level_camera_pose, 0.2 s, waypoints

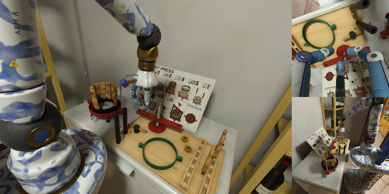R 10 297 458, -1 100 3, -13 -3 99, 31, tips 0 -23 146, 20 12 146, -20 11 146. Base. Camera 514, 3 50 87, 100 -5 0
R503574365499600503487497599031t500500500i500500500m500500500 B500500500

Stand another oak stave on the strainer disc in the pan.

R513575358500600502526498597031t500501500
